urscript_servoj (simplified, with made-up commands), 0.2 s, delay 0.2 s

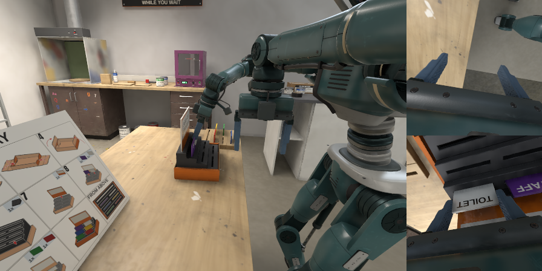R joints 86 28 -99 92 -112 71 66, 544 -94 117, 33 2 -94, -7 100 0, 79. L joints 105 60 -102 130 -83 86 -22, 341 217 206, -1 0 -100, -100 2 1, 94. Torso joints 456. Base. Camera 416 673 399, 12 -93 -36, -99 -14 2
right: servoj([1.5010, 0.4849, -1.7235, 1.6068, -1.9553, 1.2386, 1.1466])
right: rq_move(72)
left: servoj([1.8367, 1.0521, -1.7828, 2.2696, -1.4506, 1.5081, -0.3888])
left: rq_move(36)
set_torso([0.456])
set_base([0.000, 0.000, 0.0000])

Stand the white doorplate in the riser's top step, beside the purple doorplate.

right: servoj([1.5065, 0.4801, -1.7487, 1.6017, -1.9533, 1.2172, 1.1545])
right: rq_move(95)
left: servoj([1.8379, 1.0516, -1.7818, 2.2682, -1.4484, 1.5095, -0.3896])
